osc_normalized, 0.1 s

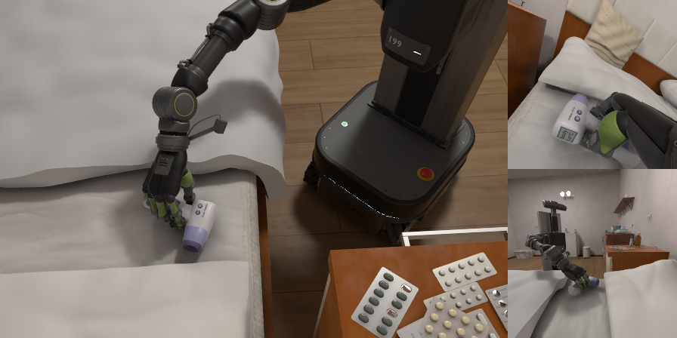R 708 -114 572, 5 32 -95, 94 30 15, 35, tips 15 26 113, 25 76 114, 6 78 114, -11 72 111, -28 74 99. Camera 930 318 1377, -40 -41 -82, -68 73 -3

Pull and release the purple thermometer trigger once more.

[-0.002, 0.002, -0.018, 0.000, 0.000, 0.000, 0.52, -0.010, -0.051, 0.032, 0.000, 0.029, 0.007, 0.005, 0.013, 0.006, 0.000, 0.000, 0.000, 0.000, 0.000, 0.000]
